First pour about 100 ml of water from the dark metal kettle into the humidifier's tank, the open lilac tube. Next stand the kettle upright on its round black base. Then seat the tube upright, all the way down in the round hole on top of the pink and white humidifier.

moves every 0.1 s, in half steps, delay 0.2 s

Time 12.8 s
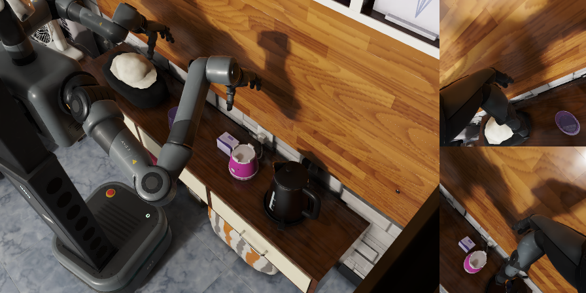C553 R507733471500600500555500584096t517487622i529606624m506607625r482607621e453717379 L433742546499600500446499416096t517513622i529394623m506393625r482393621e339705567

hold
Rt507504501i500503499m500501500
Rt537526501i501512494m500509498r500504499
Rt558556488i503527483m500525493r499513495
Rt550581467i504531477m500533487r497527485
Rt510587454i503523481m500529484r497530480
Rt482563464m500520484
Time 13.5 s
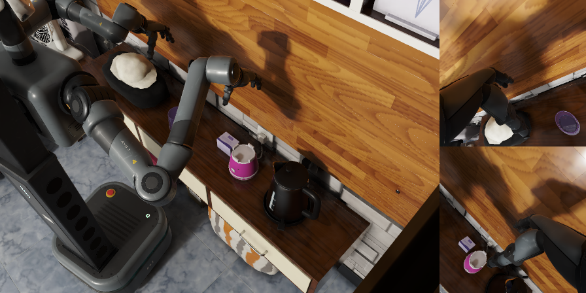C553 R507733471500600500555500584090t555512623i530617618m506619623r482612620e453717379 L433742546499600500446499416096t517513622i529394623m506393625r482393621e339705567

Rt481529484m500509491
Rt488509497i500502498m500503497
Rt498501500i498485507m500489508r500496503
Rt502498502i496461509m500465516r502477513
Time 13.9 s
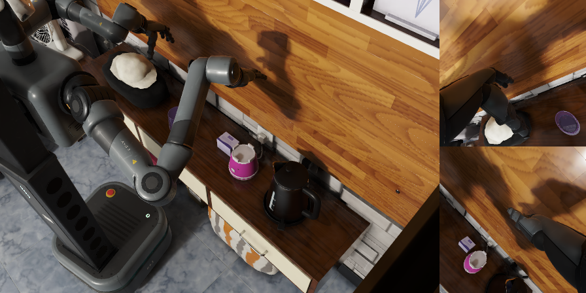C553 R507733471500600500555500584028t565599576i533637603m506650604r478642600e453717379 L433742546499600500446499416096t517513622i529394623m506393625r482393621e339705567

Rt501497503i495450501m500450508r504454512
Rt506494503i497463492m500453497r505451503
Rm500471493r503465494
Rt502498500
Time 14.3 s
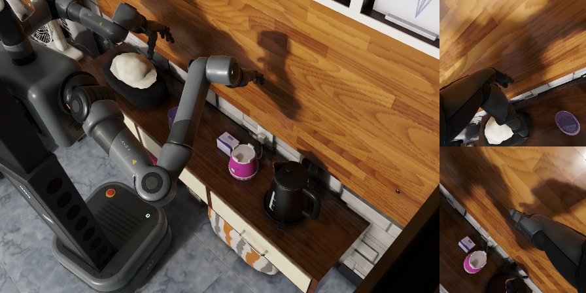C553 R507733471500600500555500584000t564598578i529598612m506615618r481616613e453717379 L433742546499600500446499416096t517513622i529394623m506393625r482393621e339705567

Rm500495499r501493497
Rr500497498
Lt500501499i500498499
Lt500508497i501491496m500495498r500498499
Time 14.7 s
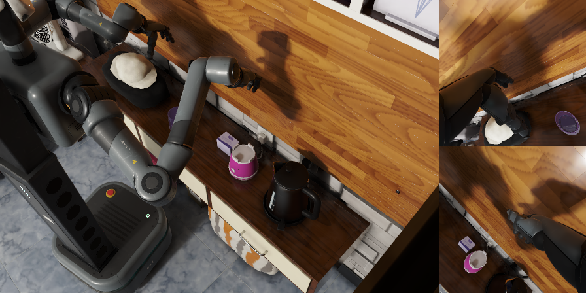C553 R507733471500600500555500584000t567595579i527581605m506586611r484581607e453717379 L433742546499600500446499416096t517513622i529394623m506393625r482393621e339705567

Lt500515492i502484491m500490494r499492495
Lt500519489i502479486m500482488r498483489
Lt500516488i502483487m500482486r498482487
Lr499488491
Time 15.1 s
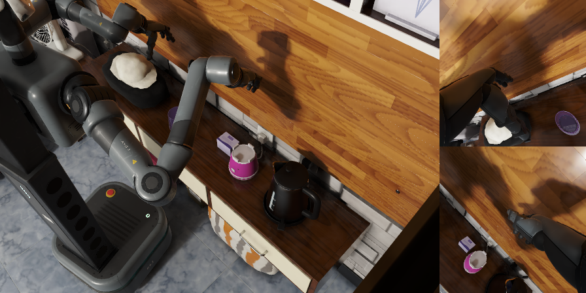C553 R507733471500600500555500584000t567595579i527581605m506585611r484579606e453717379 L433742546499600500446499416096t517521619i530387621m506388622r482390619e339705567

Lt500505495i501496494m500493494r499493494
Lr499495496
hold
R503500497501500501500 L500500500499500499500
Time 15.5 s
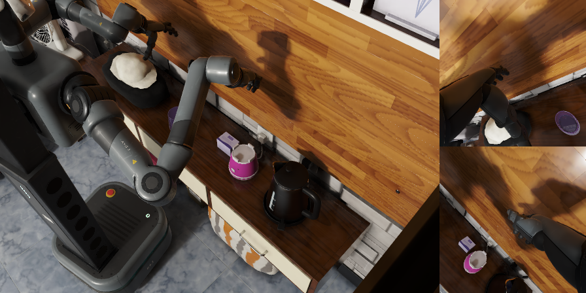C553 R507733471500600500555500584000t567595579i527581605m506585611r484579606e453717379 L433742546499600500446499416096t517536607i532371608m506370608r480372607e339705567

R506500494504502501500 L499498499496502496500
R515500487510506504500 L496496499494504492500
R524498479514508508500 L496494499490504487500
R532498470520512511500 L494490497484506482500
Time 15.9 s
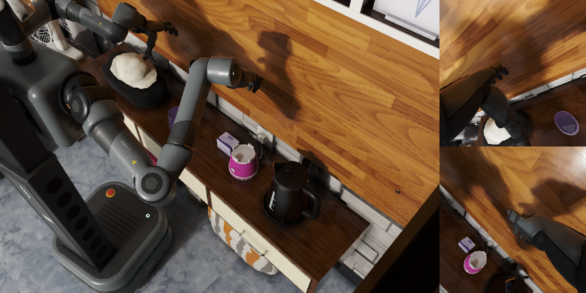C553 R508733471499600501555499583000t567595579i527581605m506585611r484579606e452718379 L433742546501600498446499416096t517537606i532370606m506369607r479369604e338705567

R541500464526514511500 L494490497479508476500
R548500460528516514500 L492488497477510472500
R549500459530516515500 L492488497477510472500
R551502457530516515500 L492488497477510472500
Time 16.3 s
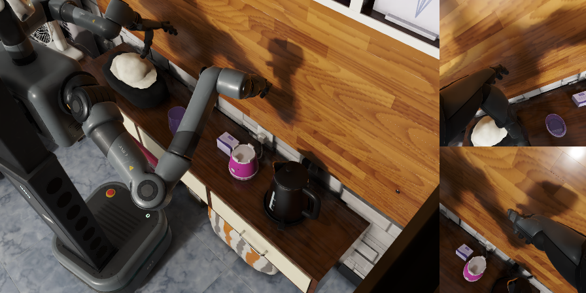C553 R516733464492598519563491577000t567595579i527581605m506585611r484579606e447726378 L432740545516598485441497419096t517537606i532370606m506369607r479369604e325711568

R548502457528516514500 L493490496477510472500
R548502457530518515500 L492490497477510472500e438524489
R548502457530518515500 L492490497477510472500e439522488
R548502457528518514500 L494492497477510472500e448524485
